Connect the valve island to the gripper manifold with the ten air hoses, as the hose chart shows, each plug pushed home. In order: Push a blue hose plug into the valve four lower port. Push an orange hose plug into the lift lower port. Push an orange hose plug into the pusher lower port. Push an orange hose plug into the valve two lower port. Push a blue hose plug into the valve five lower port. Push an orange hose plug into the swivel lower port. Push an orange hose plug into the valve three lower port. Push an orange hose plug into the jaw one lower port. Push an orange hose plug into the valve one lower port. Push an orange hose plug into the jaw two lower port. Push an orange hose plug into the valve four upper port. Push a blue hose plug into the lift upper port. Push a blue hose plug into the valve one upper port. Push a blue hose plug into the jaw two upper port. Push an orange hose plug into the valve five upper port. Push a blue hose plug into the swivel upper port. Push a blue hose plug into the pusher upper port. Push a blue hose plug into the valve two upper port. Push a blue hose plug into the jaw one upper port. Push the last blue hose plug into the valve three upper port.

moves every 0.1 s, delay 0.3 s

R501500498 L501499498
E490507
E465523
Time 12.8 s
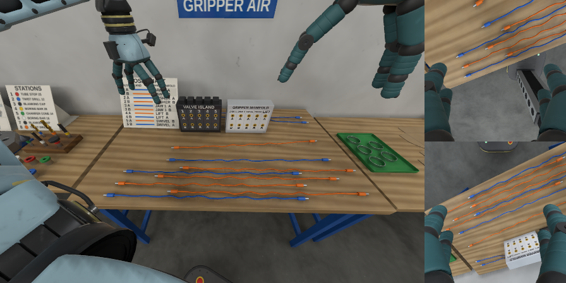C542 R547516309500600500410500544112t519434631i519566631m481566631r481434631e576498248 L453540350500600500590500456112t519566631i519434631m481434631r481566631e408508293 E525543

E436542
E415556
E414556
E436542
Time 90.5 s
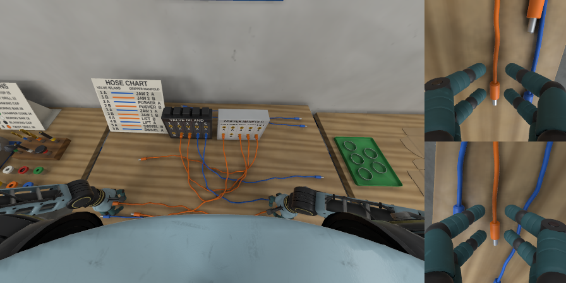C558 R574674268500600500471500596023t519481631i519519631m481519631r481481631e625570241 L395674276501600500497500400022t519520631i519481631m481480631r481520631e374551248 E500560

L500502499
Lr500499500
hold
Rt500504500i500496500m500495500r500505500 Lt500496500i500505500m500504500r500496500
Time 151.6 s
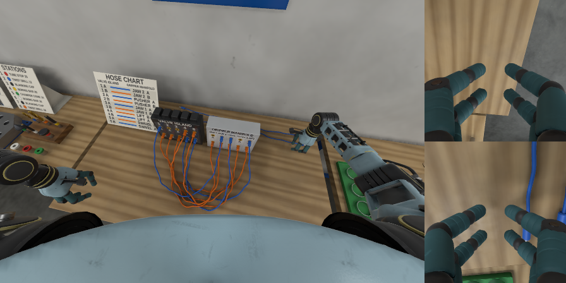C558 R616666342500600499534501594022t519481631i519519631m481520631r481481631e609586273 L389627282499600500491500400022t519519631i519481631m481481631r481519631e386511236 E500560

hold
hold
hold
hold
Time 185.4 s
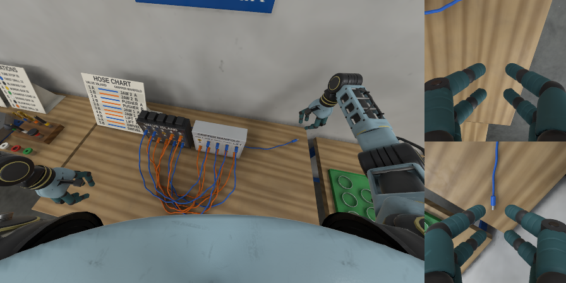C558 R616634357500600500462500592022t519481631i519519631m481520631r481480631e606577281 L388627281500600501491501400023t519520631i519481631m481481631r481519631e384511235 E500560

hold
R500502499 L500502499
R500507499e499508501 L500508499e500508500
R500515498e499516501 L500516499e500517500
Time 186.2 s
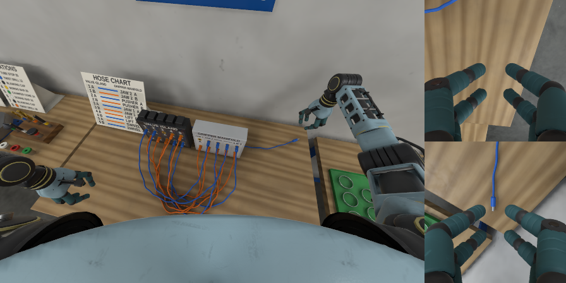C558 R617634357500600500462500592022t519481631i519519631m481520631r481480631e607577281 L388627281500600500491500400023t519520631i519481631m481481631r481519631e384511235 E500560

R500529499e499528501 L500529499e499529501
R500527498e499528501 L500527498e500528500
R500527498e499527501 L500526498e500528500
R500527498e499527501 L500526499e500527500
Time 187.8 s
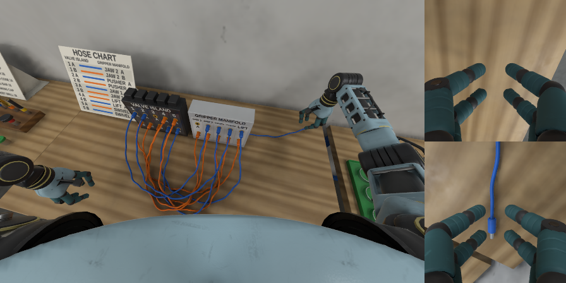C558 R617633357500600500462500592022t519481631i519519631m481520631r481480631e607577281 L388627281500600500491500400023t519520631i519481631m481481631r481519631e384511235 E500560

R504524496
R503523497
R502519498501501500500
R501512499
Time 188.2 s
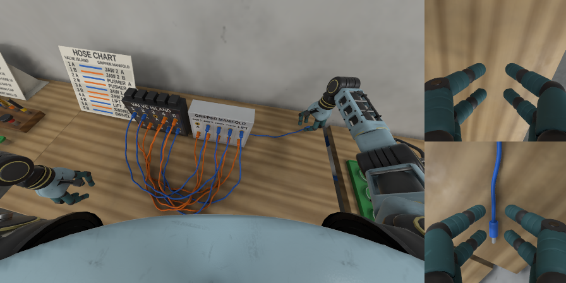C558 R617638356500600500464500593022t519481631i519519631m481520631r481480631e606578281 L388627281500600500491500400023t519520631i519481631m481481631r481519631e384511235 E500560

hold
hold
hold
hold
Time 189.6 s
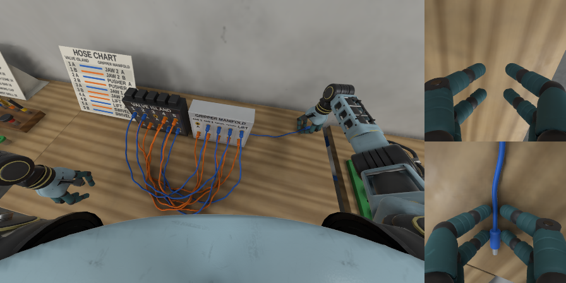C558 R618643356500600500465500594007t519489631i519512631m481514631r481485631e605580282 L388627282500600500491500400023t519520631i519481631m481481631r481519631e385511235 E500560

R500497497t500518490i500473483m500470483r500530483
R500488494500501500500t500519490i500472483m500470482r500531482
R500481484500504500500t500520489i500471482m500469481r500532481
R499476468500508500500
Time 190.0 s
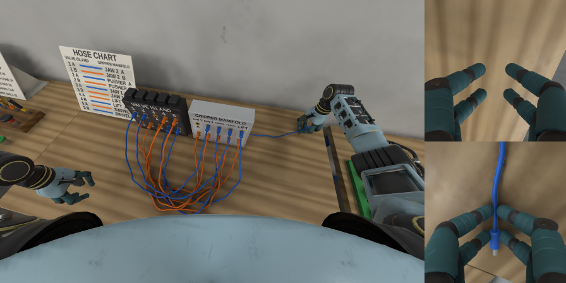C558 R618644356500600500465500594003t519491630i519509630m481512630r481487630e605580281 L388627282500600500491500400023t519520631i519481631m481481631r481519631e384511235 E500560

R497476454500512501500
R498476444500514501500
R498479440500515501500
R499482439499516501500
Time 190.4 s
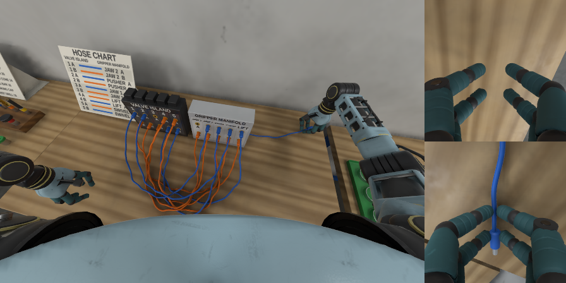C559 R618638350501600500470500595002t519491630i519509630m481512630r481488630e612580271 L388627281500600500491500400023t519520631i519481631m481481631r481519631e384511234 E500560

R498486441499515501500r500531481e530457450
R499490447499513501500i500472482e527439459
R498493453499511501500e522410478
R496496454498511501500e509384496
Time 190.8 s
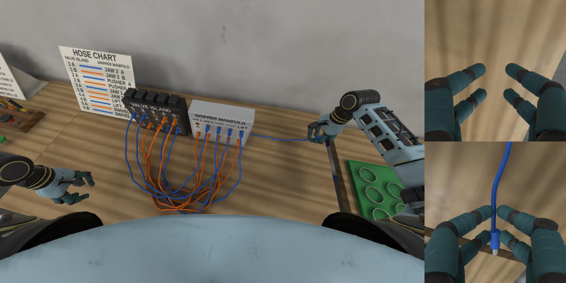C558 R617632331501600502487498599002t519491630i519509630m481512630r481488630e623572252 L388627282500600500491500400023t519520631i519481631m481481631r481519631e384511235 E500560

R497497448498513501500
R500498441498516501500
R503497437499518501500
R504497441500517501500
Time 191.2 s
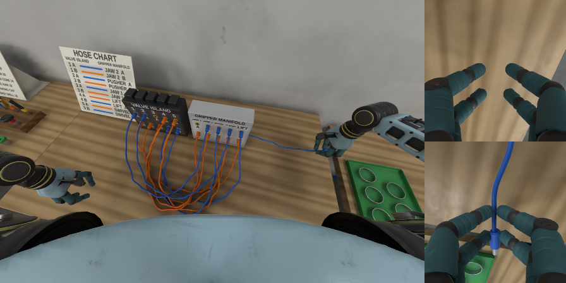C558 R616631316501600501500499600002t519491630i519509630m481512630r481488630e628540247 L388627282500600500491500400023t519520631i519481631m481481631r481519631e384511236 E500560

R503498451500513501500
R502499466499509501500
R501499481499505501500
hold
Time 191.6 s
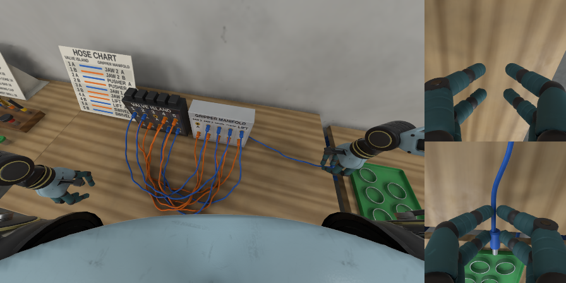C558 R617630297501600501518499598002t519491630i519509630m481512630r481488630e623518244 L388627282500600500491500400023t519520631i519481631m481481631r481519631e384511235 E500560

hold
R500500498
hold
hold
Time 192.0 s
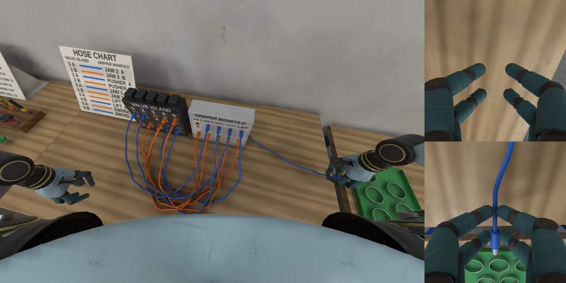C558 R617629291500600500524500597002t519491630i519509630m481512630r481488630e621515242 L388627282500600500491500400023t519520631i519481631m481481631r481519631e384511235 E500560

R500496499e499495502 L500496499e499497499
R500490499e499488502 L500490499e499491499
R500481499e499480502 L500481499e500482500
R500473499e499474500 L500474499e501475499
R500467499e498469497 L500467499e503470497
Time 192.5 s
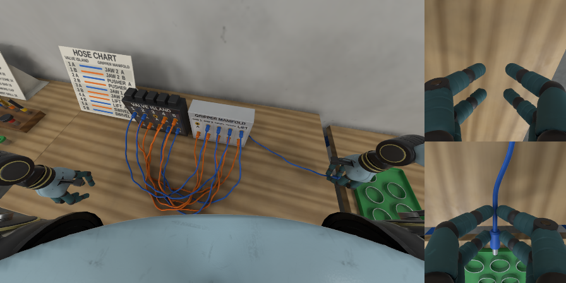C558 R617629291500600500524500597002t519491630i519509630m481512630r481488630e621514243 L388627282500600500491500400023t519520631i519481631m481481631r481519631e384510235 E500560

R500468499e499470498 L500468499e502470497
R500470499e500472499 L500470499e501471499
R500471499e500472500 L500471499e500472500
R500472500e500472500 L500472499e500472500
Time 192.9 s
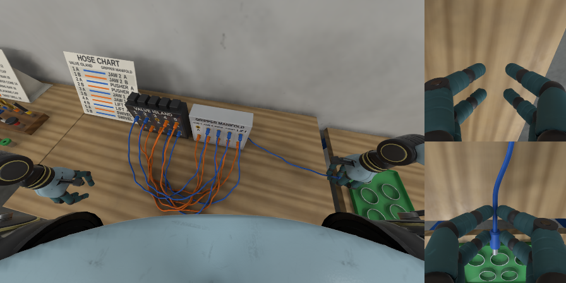C558 R617628291500600500524500597002t519491630i519509630m481512630r481488630e620513242 L388625282500600500491500400023t519520631i519481631m481481631r481519631e385509234 E500560

R500473500e500473500 L500473499e500473500
R500473499e500473500 L500473499e500473500
R500472499e500473500 L500472499e500473500
R500472499e500472500 L500472499e500472500
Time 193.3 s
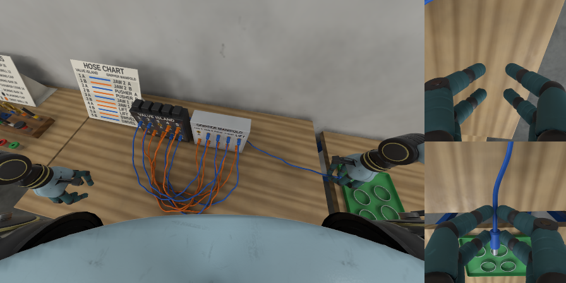C558 R617628291500600500524500597002t519491630i519509630m481512630r481488630e620513242 L388625282500600500491500400023t519520631i519481631m481481631r481519631e385509234 E500560

R500473499e500473500 L500474499e499473501
R500478499e502477502 L500479499e497477503
R500486499e502484503 L500486499e497484504
R500493499
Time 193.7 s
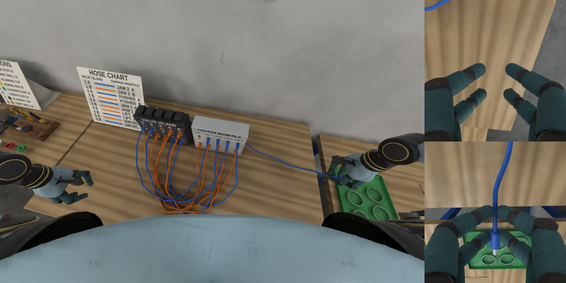C558 R617628291500600500524500597002t519491630i519509630m481512630r481488630e620513242 L388625282500600500491500400023t519520631i519481631m481481631r481519631e385509234 E500560

hold
hold
hold
B499500497
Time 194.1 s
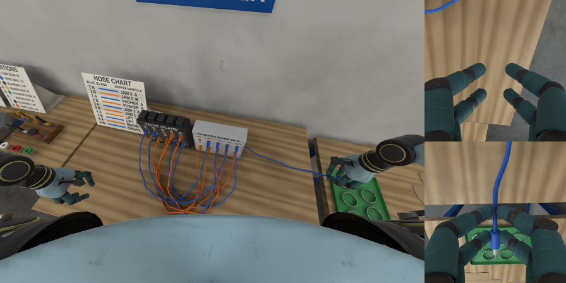C558 R617630291500600500524500597002t519491630i519509630m481512630r481488630e621515243 L388627282500600500491500400023t519520631i519481631m481481631r481519631e384511235 E500560

R500499499 B498500489
L500499499 B496500477
B493500466
B491500456
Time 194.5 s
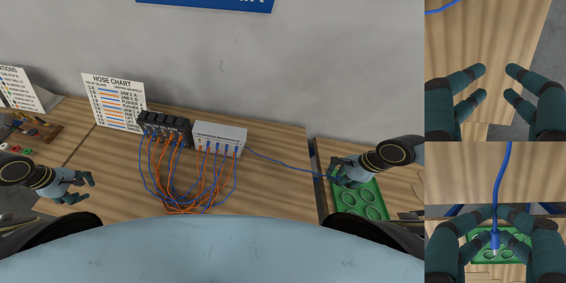C558 R617629291500600500524500597002t519491630i519509630m481512630r481488630e621515243 L388627282500600500491500400023t519520631i519481631m481481631r481519631e384511235 E500560

B490500447
B488500439
B486500433
B485500428
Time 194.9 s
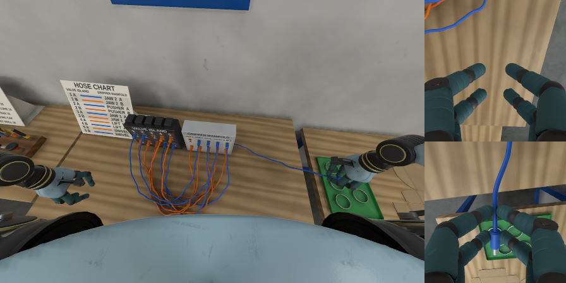C558 R617629290500600500524500597002t519491630i519509630m481512630r481488630e620515246 L388627281500600500491500400023t519520631i519481631m481481631r481519631e384511233 E500560

B485500424
B485500422
B485500422
B485500424
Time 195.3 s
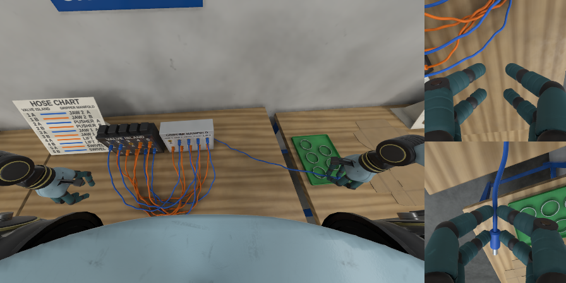C558 R617629291500600500524500597002t519491630i519509629m481512630r481488630e621515243 L388627282500600500491500400023t519520631i519481631m481481631r481519631e384511235 E500560

B486500428
B487500433
B488500439
B489500447
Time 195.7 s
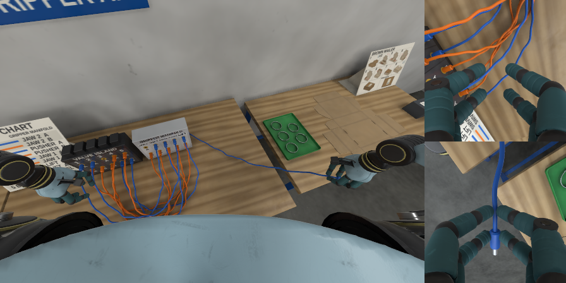C558 R617630291500600500524500597002t519491630i519509629m481512630r481488630e620515247 L388627282500600500491500400023t519520631i519481631m481481631r481519631e384511233 E500560

B491500456
B493500466
B495500477
B498500489
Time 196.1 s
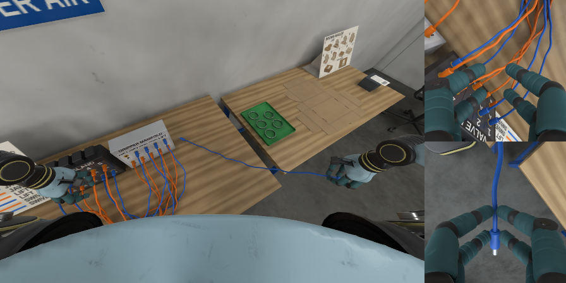C558 R617629291500600500524500597002t519491630i519509629m481512630r481488630e621515243 L388627282500600500491500400023t519520631i519481631m481481631r481519631e384511236 E500560

hold
hold
hold
hold
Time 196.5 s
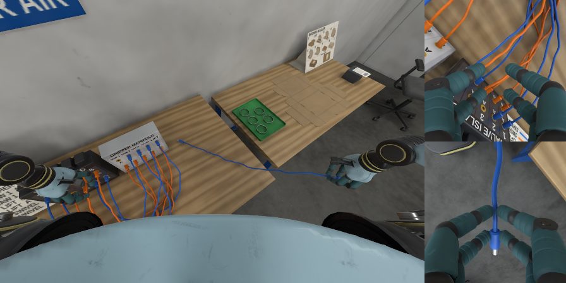C558 R617629291500600500524500597002t519491630i519509629m481512630r481488630e621515243 L388627282500600500491500400023t519520631i519481631m481481631r481519631e384511236 E500560

hold
L509500504500501500500
L519500512500502500500
L533501522500503500500
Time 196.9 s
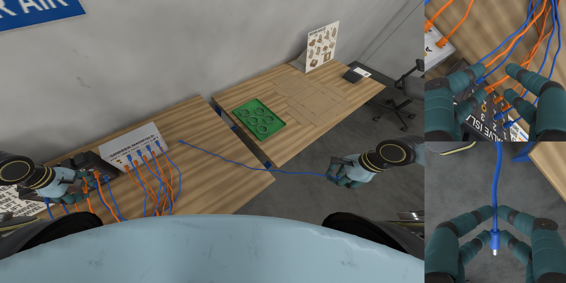C558 R617629291500600500524500597002t519491630i519509629m481512630r481488630e621515243 L388627282500600500491500400023t519520631i519481631m481481631r481519631e384511235 E500560

L543500529500504500500
L550501534500504500500
L554501536501505500500
L555501537501505500500
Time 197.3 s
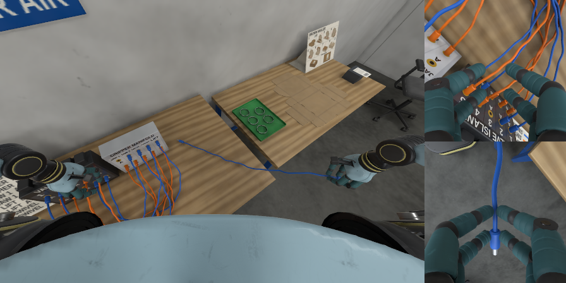C558 R617629291500600500524500597002t519491630i519509629m481512630r481488630e621515243 L397627288500600500488500401023t519520631i519481631m481481631r481519631e381515239 E500560

L556500538501505499500
L555500538501505499500
L554500538501504499500e510624526
L554501537501504500500e527616534
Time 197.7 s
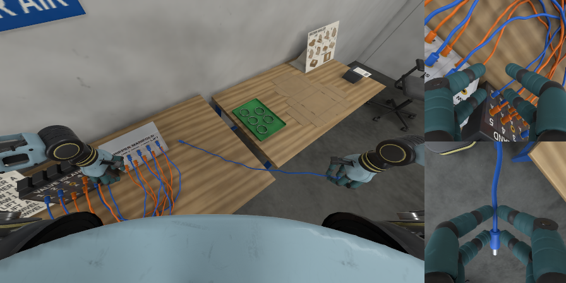C558 R617629291500600500524500597002t519491630i519509629m481512630r481488630e621515243 L415627300500600499482499402023t519520631i519481631m481481631r481519631e374535247 E500560

L557500537501505501500
L559500537501506501500
L559500538501506501500
L557503539501506500500
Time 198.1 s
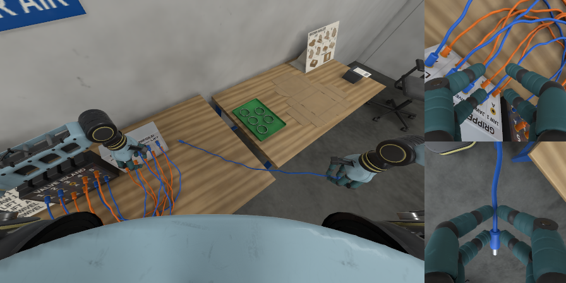C558 R617629291500600500524500597002t519491630i519509629m481512630r481488630e621515243 L433628312501600499478500403023t519520631i519481631m481481631r481519631e380573257 E500560

L554507540501506500500
L547516542501506500500
L539525544501505500500
L527535545501505500500
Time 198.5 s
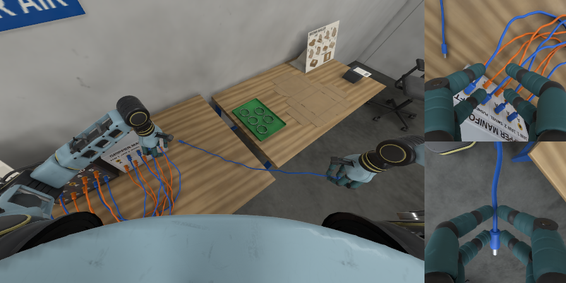C558 R617630290500600500524500597002t519491630i519509629m481512630r481488630e620515242 L452629325500600499472499404023t519520631i519481631m481481631r481519631e397588273 E500560

L517543545502504500500
L506550543502504500500
L499554541
L495556537502503500500
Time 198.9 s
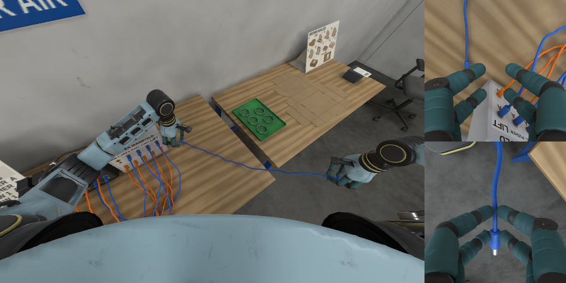C558 R617630290500600500524500597002t519491630i519509629m481512630r481488630e620514242 L463639340500600498467498406023t519520631i519481631m481481631r481519631e411592284 E500560

L494555532t500499500
L495550522
L495541512
L496526505
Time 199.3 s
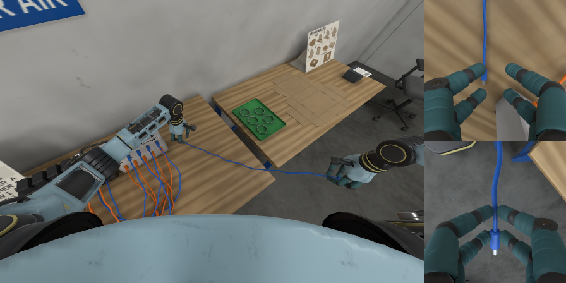C558 R617629290500600500524500597002t519491630i519509629m481512630r481488630e620514242 L464654351500600498465498406023t519520631i519481631m481481631r481519631e420593288 E500560

hold
L496505500502501500500
hold
hold
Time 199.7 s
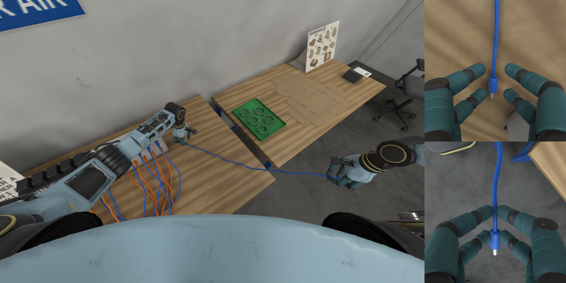C559 R617630290500600500524500597002t519491630i519509629m481512630r481488630e620514242 L463667356500600499464499407022t519519631i519481631m481481631r481519631e428593290 E500560

hold
hold
hold
L498499500
hold
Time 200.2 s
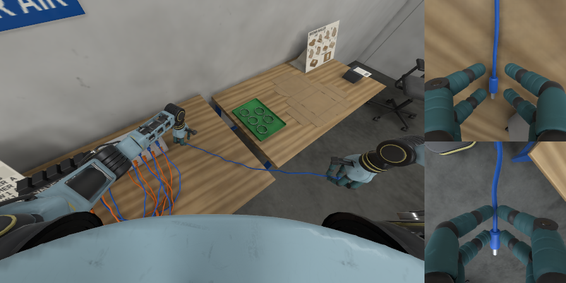C558 R617630290500600500524500597002t519491630i519509629m481512630r481488630e620514242 L463668356500600500463500407022t519519631i519481631m481481631r481519631e427594290 E500560

Ri500471482
hold
L499500499
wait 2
L499509499500502500500
L499518499500503500500
L499524500500503500500
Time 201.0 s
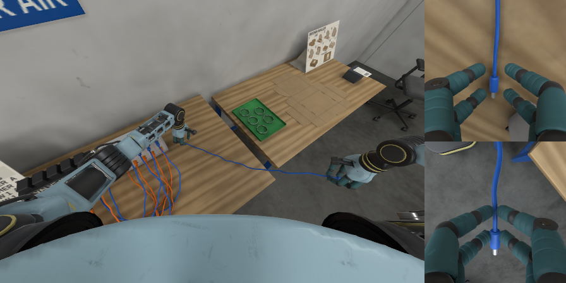C558 R617630290500600500524500597002t519491630i519509630m481512630r481488630e620514242 L462668356500600500463500407022t519519631i519481631m481481631r481519631e427593290 E500560

L500523499
L499516499
hold
hold
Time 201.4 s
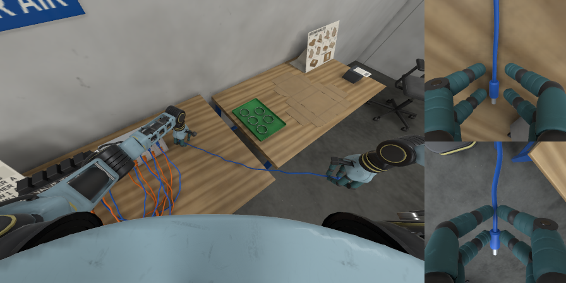C558 R617629290500600500524500597002t519491630i519509629m481512630r481488630e620514242 L462673356500600499461499408022t519519631i519481631m481481631r481519631e431594291 E500560

hold
Lt500501500
hold
Lt500496500i500504500m500504500r500496500
